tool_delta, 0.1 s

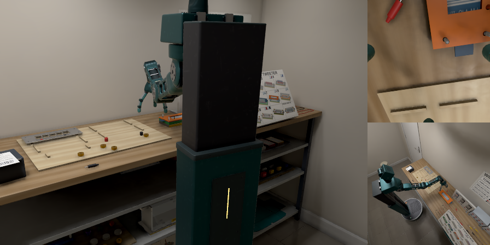R -159 415 1610, 0 100 0, -3 0 -100, 146, tips 0 -81 152, 70 40 153, -70 41 152. Base. Camera 503, 1 29 96, 100 -2 0

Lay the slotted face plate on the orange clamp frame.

R500502499500500500499i500500500m501500500 B466499552
